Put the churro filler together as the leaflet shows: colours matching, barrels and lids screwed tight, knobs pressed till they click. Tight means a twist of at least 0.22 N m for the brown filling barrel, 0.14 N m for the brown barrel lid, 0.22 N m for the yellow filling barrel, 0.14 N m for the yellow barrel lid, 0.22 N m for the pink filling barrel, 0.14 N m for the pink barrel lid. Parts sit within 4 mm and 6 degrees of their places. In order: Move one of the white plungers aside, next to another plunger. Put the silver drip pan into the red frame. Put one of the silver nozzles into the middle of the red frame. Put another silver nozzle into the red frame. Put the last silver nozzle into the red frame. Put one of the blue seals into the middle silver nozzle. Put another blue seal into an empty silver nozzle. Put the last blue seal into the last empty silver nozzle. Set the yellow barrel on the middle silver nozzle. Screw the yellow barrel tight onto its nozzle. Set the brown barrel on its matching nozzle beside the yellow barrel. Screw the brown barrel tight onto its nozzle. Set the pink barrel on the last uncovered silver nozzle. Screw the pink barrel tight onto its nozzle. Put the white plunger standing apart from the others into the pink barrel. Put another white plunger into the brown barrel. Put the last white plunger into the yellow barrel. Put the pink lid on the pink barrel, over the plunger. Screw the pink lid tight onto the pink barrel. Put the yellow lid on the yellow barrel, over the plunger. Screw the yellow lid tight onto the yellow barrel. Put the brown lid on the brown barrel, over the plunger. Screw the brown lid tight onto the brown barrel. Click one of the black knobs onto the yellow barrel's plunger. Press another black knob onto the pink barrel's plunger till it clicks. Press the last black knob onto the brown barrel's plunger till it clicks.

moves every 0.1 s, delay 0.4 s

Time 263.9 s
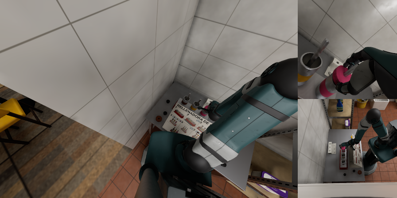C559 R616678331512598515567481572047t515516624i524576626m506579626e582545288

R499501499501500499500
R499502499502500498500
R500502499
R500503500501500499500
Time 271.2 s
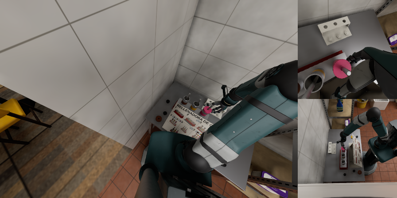C559 R614673330444580521575560474092t515494625i524603625m506599626e582544285

R495500510500558500500i500491502m501499500
R497500510500553500500m501501500
R498500510500544500500m500502500
R500500508500530500500i499490503m500505500
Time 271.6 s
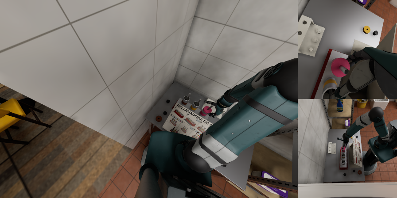C559 R613674332482580558524560424089t515494625i524602624m506594625e578542285

R501500505500515500500m499505500
hold
Rm500502500
hold
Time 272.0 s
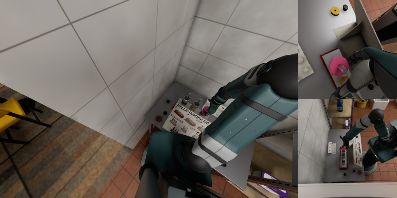C559 R613674334522580555470560426089t515494625i524600625m507595626e576543288

R500498499i501492501
R498495494501500499500
R498492491501492499500
R500489491501478500500
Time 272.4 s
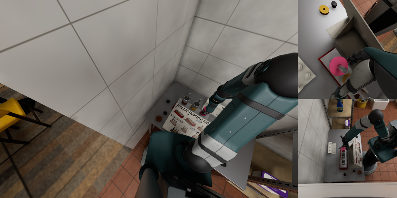C559 R613674335526581553464559428091t515494625i523600626m506599626e576543288

R503491493500463500500i500501500
R506494497500452500500i500506499
R508497498500445500500i500507499
R508498498500443500500
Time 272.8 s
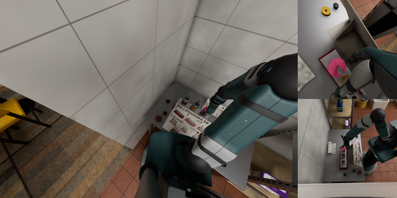C559 R612671332519580557474560424087t515494625i524592627m507600626e574540284

R508500498500443500500
R508500500500443500500
R507500502500442500500
R506500504500442500500
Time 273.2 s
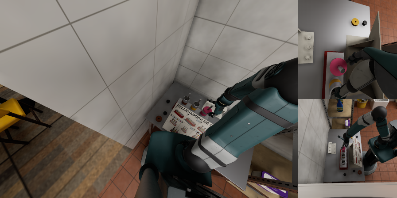C559 R613669331481580557525560424090t515494625i524598626m507600626e575540282

R504500505500443500500
R503500505500443500500
R501500506501442500500
R499500505501442500500
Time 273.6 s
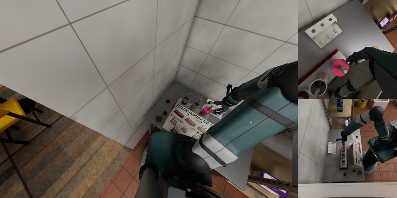C559 R615669330443580519575560474091t515494625i524599626m507600626e581543283

R497500505500443500500
R496500504500443500500
R495500503500443500500
R495499501500443500500
